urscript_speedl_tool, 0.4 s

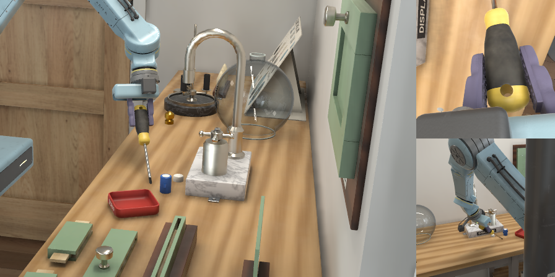R -114 463 1500, 14 88 -46, -95 -1 -30, 32. Base. Camera 1415, 2 32 95, 100 -6 0

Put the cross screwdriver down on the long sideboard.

speedl(in_tool([-0.135, -0.042, 0.094, -0.13, 0.01, 0.23]), a=5)
rq_move(252)
set_base([0.000, 0.000, 0.000])
